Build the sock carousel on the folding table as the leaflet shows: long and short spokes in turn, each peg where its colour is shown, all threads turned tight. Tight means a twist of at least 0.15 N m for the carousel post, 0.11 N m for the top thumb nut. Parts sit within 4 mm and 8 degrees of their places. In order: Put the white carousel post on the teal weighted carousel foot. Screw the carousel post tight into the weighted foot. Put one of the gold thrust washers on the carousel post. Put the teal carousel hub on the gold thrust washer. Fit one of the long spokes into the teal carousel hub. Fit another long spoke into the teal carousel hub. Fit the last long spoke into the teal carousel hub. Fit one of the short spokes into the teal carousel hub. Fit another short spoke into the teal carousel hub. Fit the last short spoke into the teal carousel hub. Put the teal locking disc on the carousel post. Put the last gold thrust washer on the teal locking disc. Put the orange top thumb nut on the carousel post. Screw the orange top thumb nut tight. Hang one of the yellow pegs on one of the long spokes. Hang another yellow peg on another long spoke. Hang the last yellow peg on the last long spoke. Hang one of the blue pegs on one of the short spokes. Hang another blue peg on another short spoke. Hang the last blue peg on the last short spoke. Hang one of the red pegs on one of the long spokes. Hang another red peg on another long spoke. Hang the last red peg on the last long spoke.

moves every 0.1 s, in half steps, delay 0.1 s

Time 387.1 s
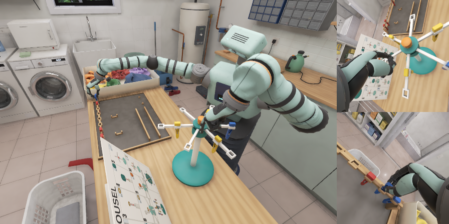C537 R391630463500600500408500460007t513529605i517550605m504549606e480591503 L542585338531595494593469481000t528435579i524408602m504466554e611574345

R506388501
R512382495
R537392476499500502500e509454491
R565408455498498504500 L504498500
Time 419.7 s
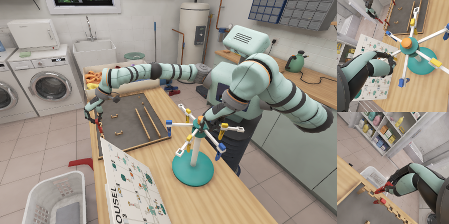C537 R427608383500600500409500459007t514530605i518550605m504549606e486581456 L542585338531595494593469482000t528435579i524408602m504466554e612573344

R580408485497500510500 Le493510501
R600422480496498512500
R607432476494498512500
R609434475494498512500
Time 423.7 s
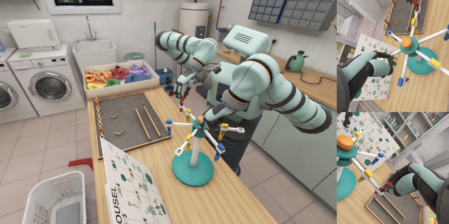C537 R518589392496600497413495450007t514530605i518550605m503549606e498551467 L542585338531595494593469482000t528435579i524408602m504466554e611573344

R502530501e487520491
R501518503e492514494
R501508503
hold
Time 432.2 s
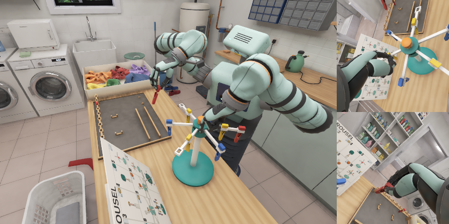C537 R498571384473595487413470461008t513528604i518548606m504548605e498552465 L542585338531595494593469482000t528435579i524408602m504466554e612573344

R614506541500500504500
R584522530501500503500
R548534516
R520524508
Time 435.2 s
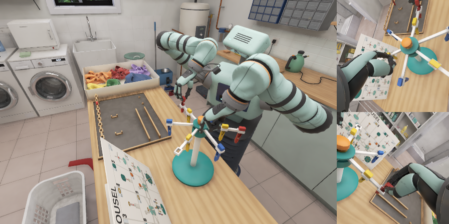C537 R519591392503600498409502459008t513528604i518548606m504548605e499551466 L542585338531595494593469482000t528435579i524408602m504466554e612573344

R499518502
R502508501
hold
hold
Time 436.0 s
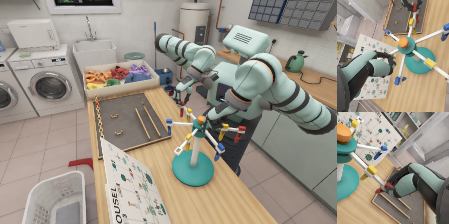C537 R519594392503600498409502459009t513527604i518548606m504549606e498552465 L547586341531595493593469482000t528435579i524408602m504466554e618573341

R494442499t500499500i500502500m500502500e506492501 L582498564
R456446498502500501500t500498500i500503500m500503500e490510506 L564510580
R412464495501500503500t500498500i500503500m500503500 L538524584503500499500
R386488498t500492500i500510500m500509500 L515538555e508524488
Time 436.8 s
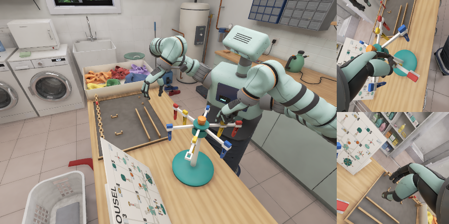C537 R486587393502600499409502459039t512513604i518565606m504565606e490560472 L561595357530595494593469482000t528435579i525408602m504466554e632578336

R405530566 L504496466
R406532569 L496496460
R404534568 L487498455
R405534566501500503500 L477498457
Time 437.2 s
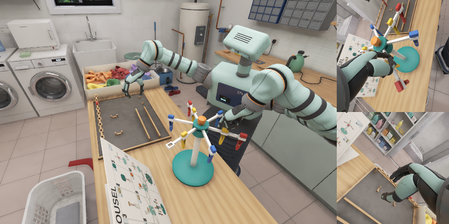C537 R461595408502600499409501459042t512512604i518566605m504566606e484572491 L560595348530595495593469482000t528435579i525408602m504466554e632580336

R407532567 L469498459
R409532568 L464498466
R409530568 L459498475
R408530570501502503500 L456496484
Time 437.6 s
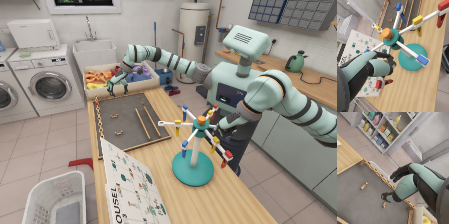C537 R439603422501600499409501459042t512512604i518566605m504566606e484578501 L552595339531595495593469482000t528435579i525408602m504466554e624580337

R409532568 L455496491
R407532567 L458498499
R407532567 L461498505
R410532566 L468496510
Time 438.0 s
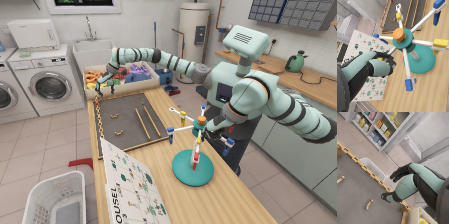C537 R420610435501600500409500459042t512512605i518566605m504566606e484581505 L543595338531595495593469482000t528435579i524408602m504466554e616580340

R411534564 L476494512
R418544559501500503500 L495484504
R431556550 L513472496
R458558533 L522458493
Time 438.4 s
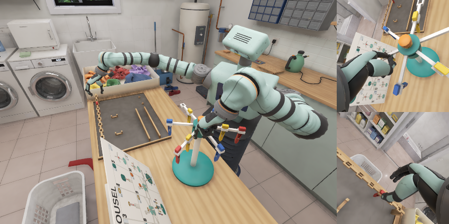C537 R398622450500600500409500459042t512512605i518566605m504566606e481588500 L539592339530595494593469482000t528435579i524408602m504466554e612577343

R484548514 L521450495
R496526503 L513464497
R503506499 L506486501
hold
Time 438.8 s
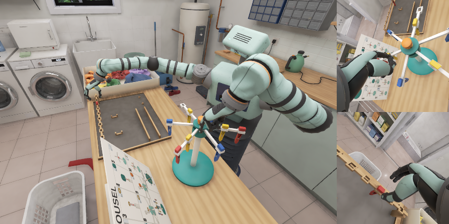C537 R395629452500600500409500459042t512512605i518566605m504566606e481591499 L542585339530595494593469482000t528435579i524408602m504466554e612573344

hold
hold
hold
R505494498
hold
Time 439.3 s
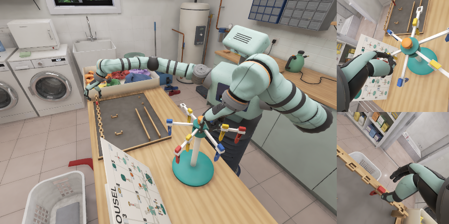C537 R395629452500600500409500459042t512512605i518566605m504566606e481591499 L542586338530595494593469482000t528435579i524408602m504466554e612573344

hold
hold
R506516501t500506500i500495500m500495500
R508534502500502500500
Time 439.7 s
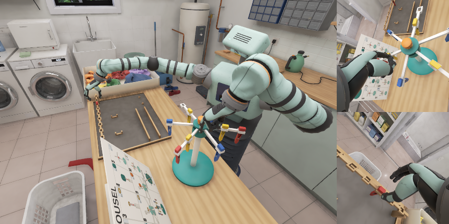C537 R396629452500600500409500459042t512512605i518566605m504566606e481591499 L542585338530595494593469482000t528435579i524408602m504466554e612573344

R505532503t500506500i500495500m500494500
R506524501t500505500i500496500m500494500e499504497
R507514499t500504500i500496500m500494500
R504502500t500504500i500496500m500494500
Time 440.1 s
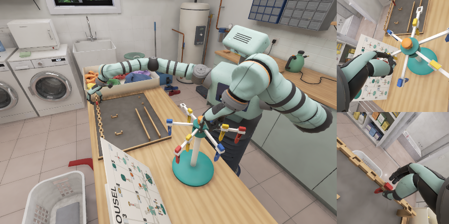C537 R396637452500600500408500460028t512519605i518560605m504559606e481593501 L541585338530595494593469482000t528435579i524408602m504466554e612573344

Rt500504500i500496500m500494500
Rt500505500i500496500m500494500
Rt500505500i500496500m500494500
R504496500t500505500i500496500m500494500
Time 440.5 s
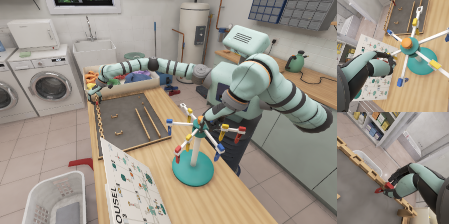C537 R396637452500600500408500460017t513524605i518555605m504551606e481593501 L542586338530595494593469482000t528435579i524408602m504466554e612573344

Rt500505500i500496500m500494499
Rt500505500i500496500m500499499
Rt500501500i500496500
Ri500495500
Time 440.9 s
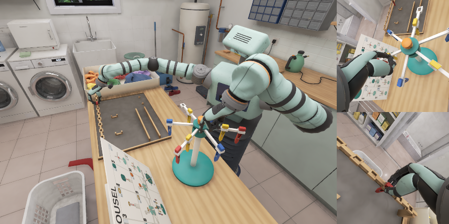C537 R396637452500600500408500460010t513528605i518551605m504549606e481593501 L541586338530595494593469482000t528435579i524408602m504466554e612573344

Rt500504499i500499500m500498499
Rt501509498i500498499m500497499
Rt501513496i499496498m500495498
Rt501513496i499494497
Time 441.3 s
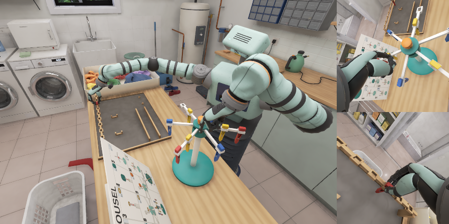C537 R396637452500600500408500460008t513529605i518550606m504549606e481593501 L542586338530595494593469482000t528435579i524408602m504466554e612573344

R504492500i499493497m500494498
R504476500
R504456500i500493498
R504430500
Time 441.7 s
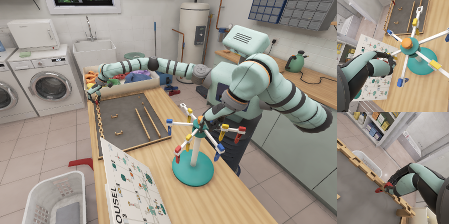C537 R396633452500600500408500460007t513529605i517550605m504549606e481591501 L541586338530595494593469482000t528435579i524408602m504466554e612573344

R504410500
R504396500
R508388497
R529392483499500502500
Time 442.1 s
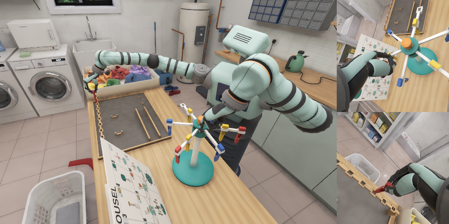C537 R397614452500600500408500460007t513529605i517550605m504549606e481587498 L542585338530595494593469482000t528435579i524408602m504466554e612573344

R553402467498500504500
R577424450499500506500
R595448437499502506500
R600460432497502505500e512480520
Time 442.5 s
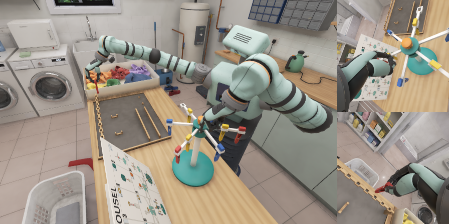C537 R412595442495600499408495461007t513529605i517550605m504549606e484579501 L542585339530595494593469482000t528435579i524408602m504466554e612573344

R601464430496500507500e509480509
R604466430496498507500e503484495
R604466430495498504500e500484482
R604466430495500504500
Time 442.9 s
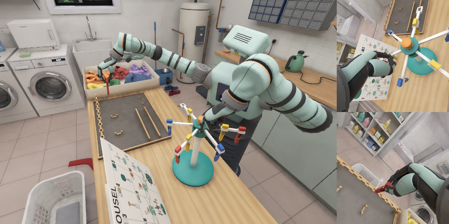C537 R434587427489599496409489461007t513529605i517550605m504549606e485574503 L542586338530595494593469482000t528435579i524408602m504466554e612573344

R605466428497500505500
R605464428497500505500
R604466430497500505500t499511496
R603466431497500505500
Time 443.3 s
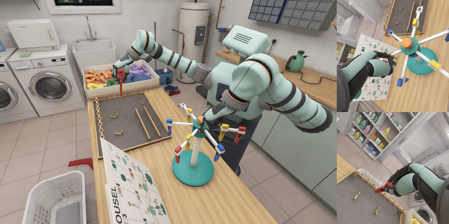C537 R453581413485599494409484462007t513529605i517550605m504549606e485571496 L542586338530595494593469482000t528435579i524408602m504466554e612573344

R603466431497500505500
R605466435496500507500
R609470441496500507500
R617474452498500508500
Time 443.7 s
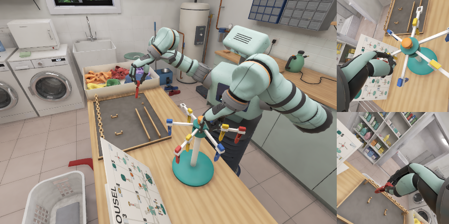C537 R476574399479597491410478463007t512529604i517549605m504549606e488563482 L542586338530595494593469482000t528435579i524408602m504466554e612573344

R621480466498500508500
R625488479496500507500
R626496491496500507500
R624500499496500507500
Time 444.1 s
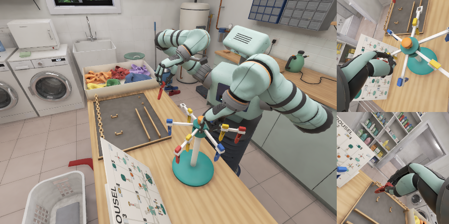C537 R506571392472595489412470464007t512529604i517549605m504549606e500547470 L542586338530595494593469482000t528435579i524408602m504466554e612573344

R615504503496500507500
R581518504497500505500
R546532503
R518524505
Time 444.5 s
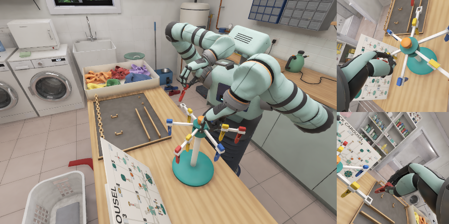C537 R523575393467594487413465464007t512529604i517549605m504549606e510539466 L542585338530595494593469482000t528435579i524408602m504466554e612573344

R503506504
hold
hold
hold
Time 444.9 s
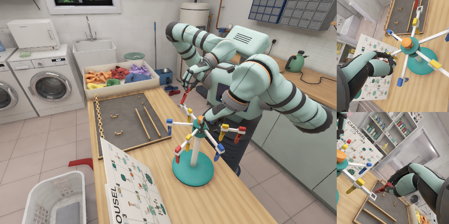C537 R524577393468594487413466464007t512529604i517549605m504549606e511538465 L542586338530595494593469482000t528435579i524408602m504466554e612573344

hold
R499498502
R498500504
hold
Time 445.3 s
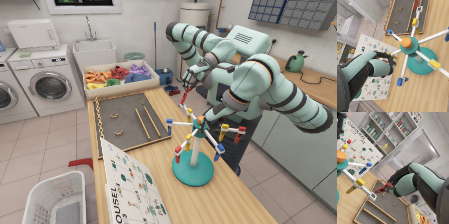C537 R524577393468594487413466464007t512529604i517549605m504549606e511539465 L542586338530595494593469482000t528435579i524408602m504466554e612573344

hold
hold
R505502503503494504500
R509508505506490505500
R512508506
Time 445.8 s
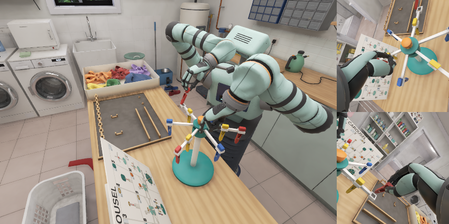C537 R524578393468594487414465462007t512529604i517549605m504549606e511539465 L542586338530595494593469482000t528435579i524408602m504466554e612573344

R514504507501498498500
R506500505503500490500
R496500500507500481500e478520495
R484500496511500474500
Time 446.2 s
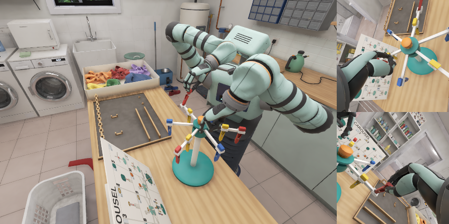C537 R526579394472595490414470459007t512529604i517549605m504549606e509540465 L542585338530595494593469482000t528435579i524408602m504466554e612573344

R477504493511500470500
R477510493512500468500
R480516494510500471500
R490526497506500485500t501511497m500494497
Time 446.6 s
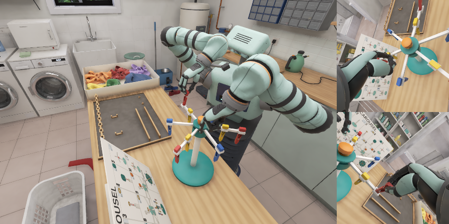C537 R522581393491600498410491457007t512529604i517549605m504549606e504545465 L542586338530595494593469482000t528435579i524408602m504466554e612573344

R499534502
R501538503500500500500
R502540501e481526488
R502530501
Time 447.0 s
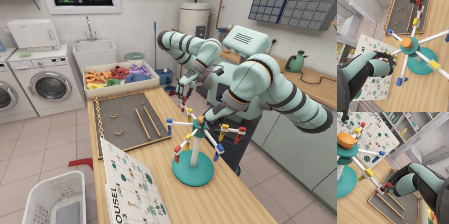C537 R521590392498600501410499457007t513529605i517549605m503548605e500550463 L542585338530595494593469482000t528435579i524408602m504466554e612573344

R499518502
R499508502
hold
hold
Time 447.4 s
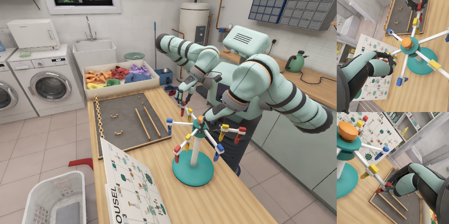C537 R521594392498600501410499457007t513529605i517549605m503548605e499552463 L542586338530595494593469482000t528435579i524408602m504466554e612573344

hold
Rt500509497i500495498m500496498 L515470497501500503500
R502492501t500503499i500498499m500499499 L532448490502502505500
R503470504t500499500i500501500m500501500 L563456478503502513500
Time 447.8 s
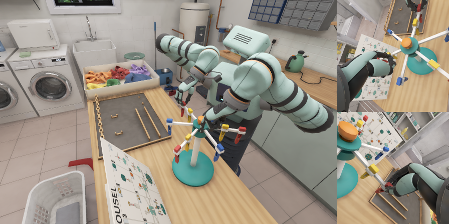C537 R521594392498600501410499457007t513529605i517549605m503548605e499552463 L543583338530595494594470482000t528435579i524408602m504466554e612572344

R502448510t500499500i500502500m500501500 L592476466504502518500e585526458
R493442535t500498500i500502500m500502500 L607488458505502521500
R483448563500500500500t500498500i500503500m500502500 L607494458505504521500
R474464590t500495500i500505500m500506500 L603496461506504519500
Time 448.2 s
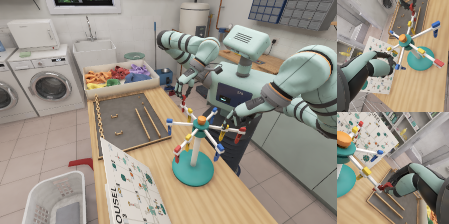C537 R519584397498600501410499457012t513526605i518551605m503551605e499547472 L563577330515599496597485479000t528435579i524408602m504466554e636576336

R468480603499500497500t500490500i500511501m500511500e478520596 L597494464506502519500
R465488603t500487500i500514501m500514500e479530597 L580494471506502514500
R467488595i500510500e487530592 L561496477504502509500
R474490577 L534496486502502505500
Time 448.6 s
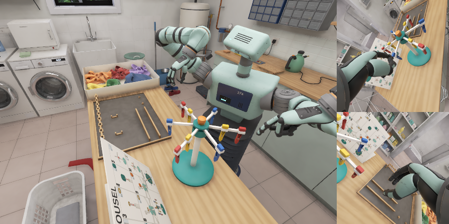C537 R513580415499600500410499457031t512518605i518562606m503561606e496551489 L580577323502600499597498477000t528435579i524408602m504466554e651581335

R483492554
R492496529
R497498510501500498500
R501498503
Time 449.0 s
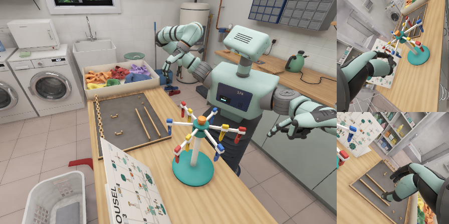C537 R509579427499600500410499457041t512512605i518566605m503566606e495555501 L585576322500600500597500476000t528435579i524408602m504466554e655582335

hold
hold
hold
L500496504
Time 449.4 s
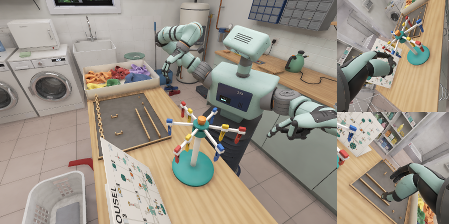C537 R509579428500600500410500457041t512512605i518566605m503566606e495555501 L585576321500600500597500476000t528435579i524408602m504466554e655582335

R500498504
hold
R501496503
hold
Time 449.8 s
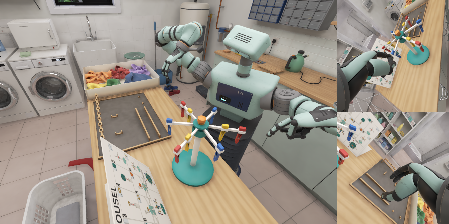C537 R508579428500600500410500457041t512512605i518566605m503566606e495555502 L584576322500600500597500476000t528435579i524408602m504466554e655582335

hold
hold
hold
hold
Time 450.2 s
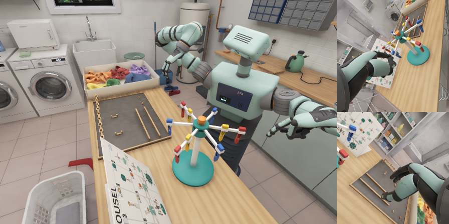C537 R508579428500600500410500457041t512512605i518566605m503566606e495555501 L584576322500600500597500476000t528435579i524408602m504466554e655582335

hold
hold
hold
hold
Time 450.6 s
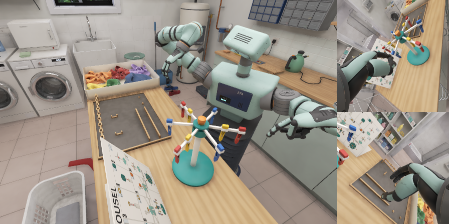C537 R508579428500600500410500457041t512512605i518566605m503566606e495555501 L584576322500600500597500476000t528435579i524408602m504466554e655582335

done
